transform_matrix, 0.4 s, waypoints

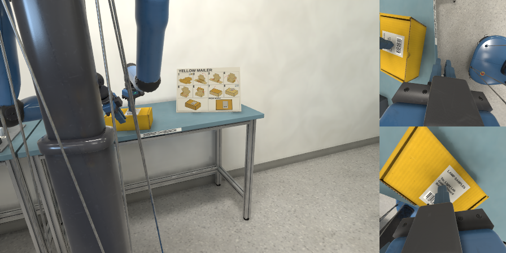R 591 -16 947, 20 15 -97, 79 -61 7, 0. L 364 -8 963, 40 -30 -87, -91 -4 -41, 12. Base. Camera -713 -252 1302, 94 -6 -34, -8 -100 -4
right matrix: 0.578 0.790 0.203 0.591 0.780 -0.608 0.149 -0.016 0.241 0.072 -0.968 0.947; gripper: 0.000
left matrix: -0.091 -0.913 0.397 0.364 -0.952 -0.038 -0.304 -0.008 0.293 -0.405 -0.866 0.963; gripper: 0.012
base: 0.000 0.000 0.000

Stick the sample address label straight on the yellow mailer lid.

right matrix: 0.579 0.791 0.196 0.573 0.780 -0.608 0.150 -0.015 0.238 0.066 -0.969 0.956
left matrix: -0.089 -0.914 0.396 0.365 -0.952 -0.039 -0.303 -0.008 0.293 -0.404 -0.867 0.963
